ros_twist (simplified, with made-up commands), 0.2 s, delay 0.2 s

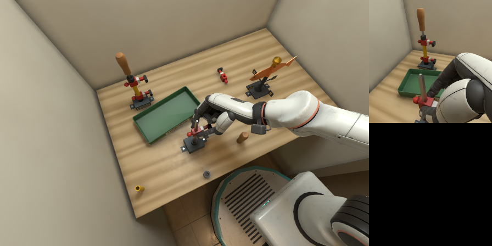R 523 187 163, 7 61 -79, 100 -9 2, 4, tips 21 49 177, 22 85 178, 9 64 89, -14 61 79, -31 59 72. Base. Camera 376 336 711, 32 -21 -92, -57 -82 -1

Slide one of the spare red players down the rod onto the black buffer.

twist: {linear: {x: 0.003, y: -0.002, z: -0.139}, angular: {x: 0.00, y: 0.00, z: 0.00}}
gripper: {position: 0.000}
thumb: {thumb_x: 0.000, thumb_y: 0.000, thumb_z: 0.000}
index: {index_x: 0.002, index_y: -0.006, index_z: -0.001}
middle: {middle_x: 0.000, middle_y: 0.000, middle_z: 0.000}
ring: {ring_x: 0.000, ring_y: 0.000, ring_z: 0.000}
little: {little_x: 0.000, little_y: 0.000, little_z: 0.000}
cmd_vel: {linear: {x: 0.000, y: 0.000}, angular: {z: 0.00}}
